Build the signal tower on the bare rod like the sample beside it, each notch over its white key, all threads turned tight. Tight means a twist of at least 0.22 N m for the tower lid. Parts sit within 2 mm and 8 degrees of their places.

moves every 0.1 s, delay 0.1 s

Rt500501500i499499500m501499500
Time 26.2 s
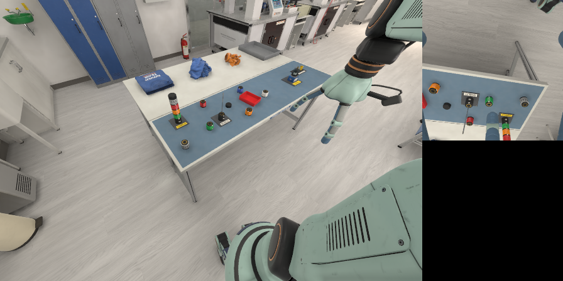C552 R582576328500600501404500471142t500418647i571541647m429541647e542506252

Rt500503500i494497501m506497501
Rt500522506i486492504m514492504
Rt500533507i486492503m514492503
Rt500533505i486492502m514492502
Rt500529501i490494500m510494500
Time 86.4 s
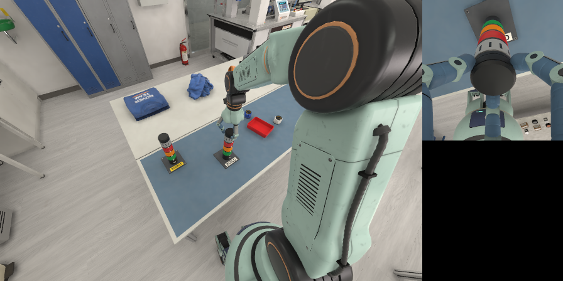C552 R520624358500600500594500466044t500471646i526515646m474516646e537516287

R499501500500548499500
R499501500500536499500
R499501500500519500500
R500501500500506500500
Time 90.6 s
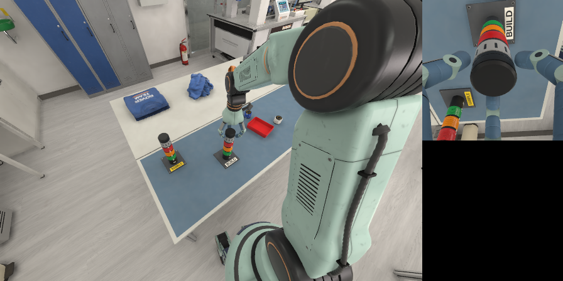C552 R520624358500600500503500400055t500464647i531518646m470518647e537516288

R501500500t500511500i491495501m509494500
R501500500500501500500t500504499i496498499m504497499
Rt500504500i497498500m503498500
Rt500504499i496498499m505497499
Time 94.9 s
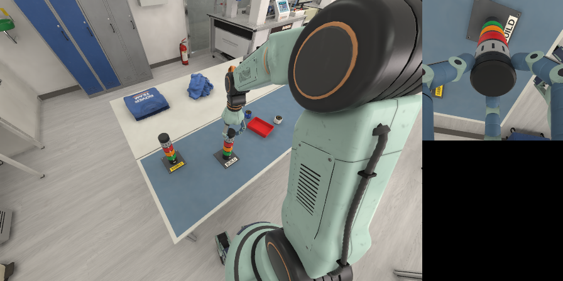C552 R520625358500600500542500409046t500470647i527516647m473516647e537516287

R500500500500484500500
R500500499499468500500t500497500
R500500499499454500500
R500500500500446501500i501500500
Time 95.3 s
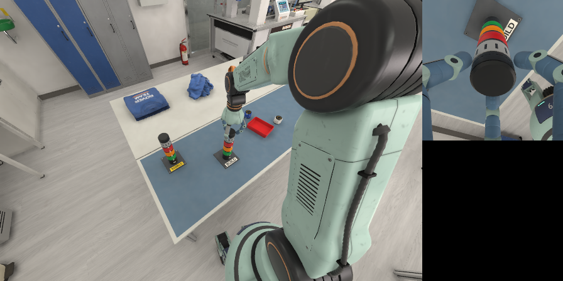C552 R520625358500600500563500422054t500466647i530518647m469518647e537516288

R500500500500443501500
R500500500500441500500
R500500500500441500500
R500500500499441501500
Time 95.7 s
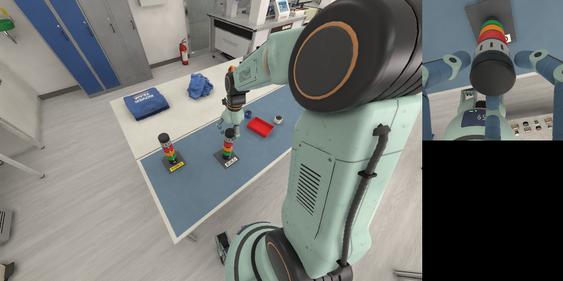C552 R520625358500600500600500496055t500464647i531518647m469518647e537516287

R500500500499441501500
R500500500500441500500
R500500499500441500500
R500500499500441501500
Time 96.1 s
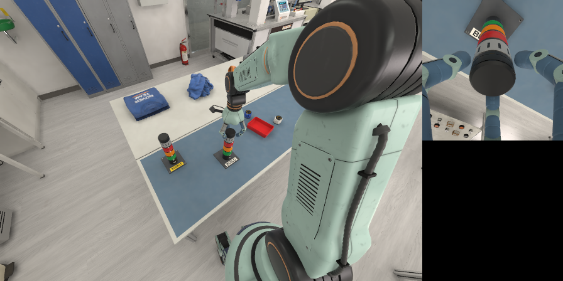C552 R520625358500600500567500575055t500464647i531518647m469518647e537516287

R500500500499441501500
R500500500500441500500
R500500500500440500500
R500500500500442500500
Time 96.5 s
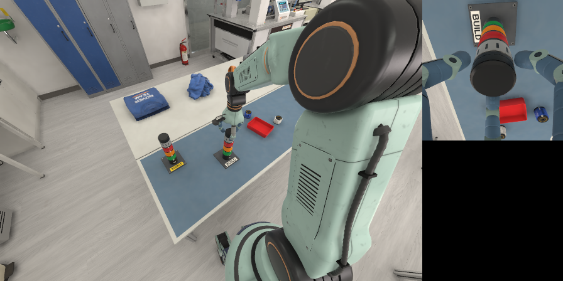C552 R520625358500600500483500599055t500464647i531518647m469518647e537516287

R500500500499442500500
R501500500499441500500
R501500500500440501500
R500500500500440501500
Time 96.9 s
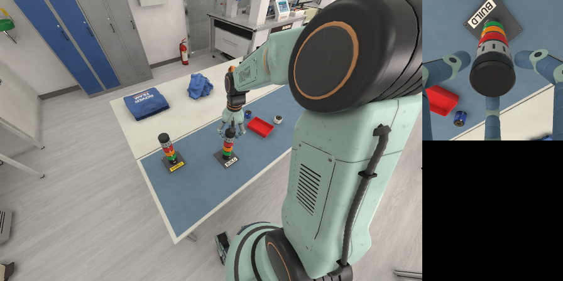C552 R520625358500600500413500550055t500464647i531518647m469518647e537516287

R500500500500441500500
R500500501500441500500
R500500501500441500500
R500500500500442500500
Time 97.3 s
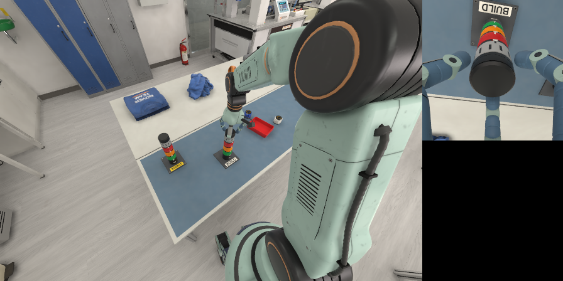C552 R520625358500600500407500463055t500464647i531518647m469518647e537516287

R500500500499441500500
R500500500499443500500
R500500500500452501500
R500500500500465501500
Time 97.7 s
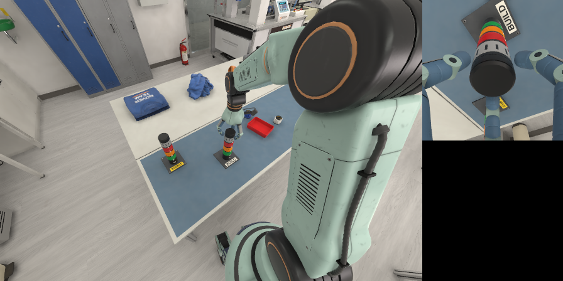C552 R520625358500600500469500405055t500464647i531518647m469518647e537516288

R500500500500481500500
hold
R500500500500499500500
hold
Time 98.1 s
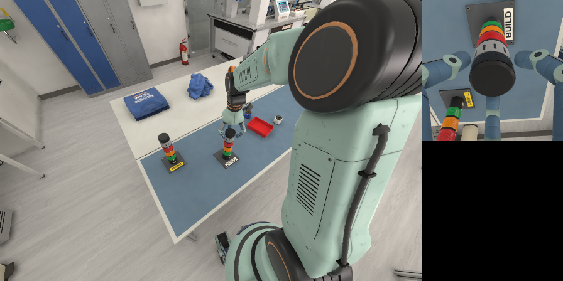C552 R520625358500600500502500400055t500464647i531518647m469518647e537516287

hold
Rt500506500i495497500m506496500
R499501500t500502500i498499500m503498499
Rt500506498i492496498m509495497
Rt500502500i496498500m505497500
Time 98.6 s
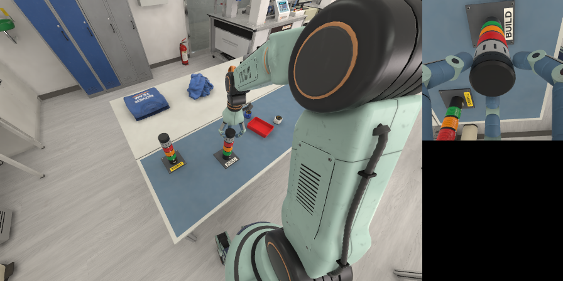C552 R520625358500600500502500400049t500468647i528516647m472516647e537516288

R500500500500501500500t500501500i498499500m501499500
R500500500500503500500t500506499i493496498m507496498
R500500501500516500500t500511496i486492494m514492494
R500500501501531500500t500514496i483491493m517490493
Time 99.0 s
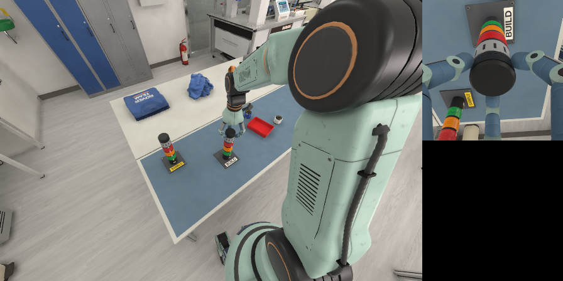C552 R520625358500600500500500400047t500468647i527515647m473516647e537516288

R500500500501545500500t500512496
R500500500500554500500
R500500500500558500500
R500500500500559499500m515489493
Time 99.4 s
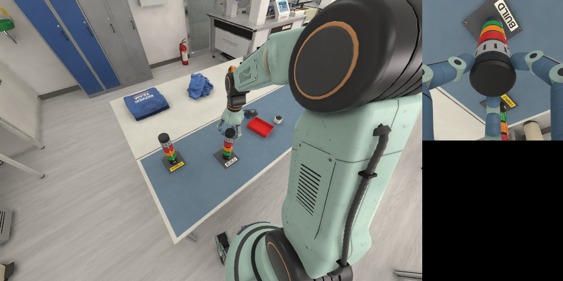C552 R520625358500600500442500419044t500470646i527515646m475516646e537516287

R500500499500560499500
R500500499500560500500
R500500499500559500500
R500500499500559500500
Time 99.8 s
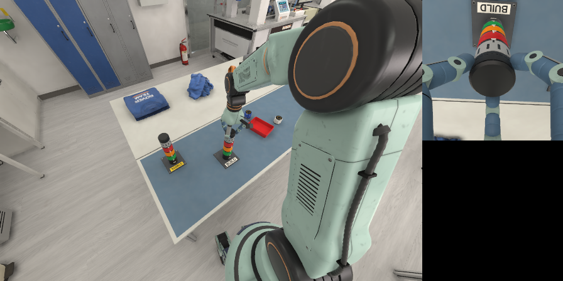C552 R520625358500600500400500494044t500470646i526514646m474515646e537516287

R500500499500558500500
R500500499500559500500
R500500499500560500500
R499500499500559500500
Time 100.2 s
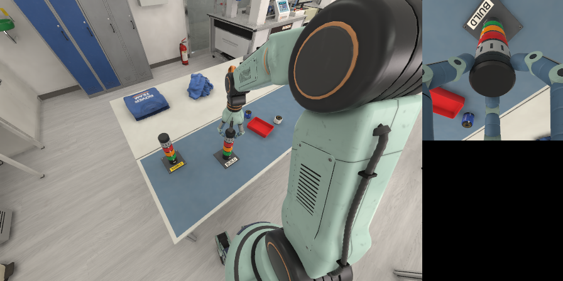C552 R520625358500600500433500574044t500470646i526515646m474515646e537516287

R499500499500559499500
R499500500500559499500
R499500500500559500500
R500500500501559500500
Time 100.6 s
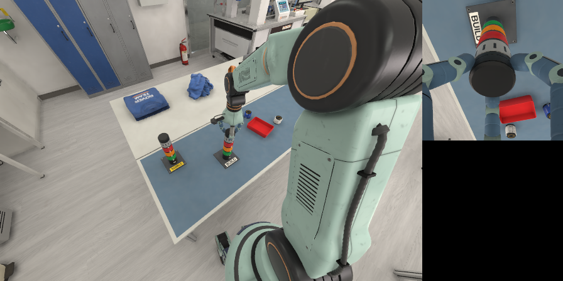C552 R520625358500600500515500599044t500470646i526515646m474515646e537516288

R499500500501560500500
R499500500500559500500
R499500500500558500500
R499500500500559499500
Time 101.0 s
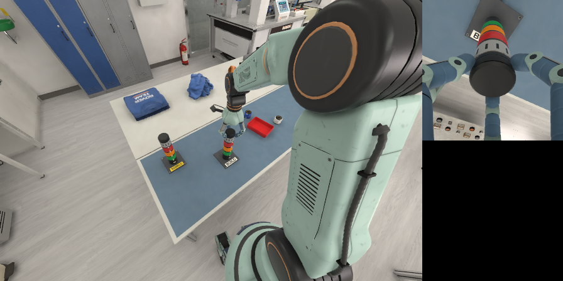C552 R520625358500600500586500550044t500470646i526515646m474515646e537516288

R499500500500558499500
R499500500501558500500
R500500500501559500500
R500500500500557500500
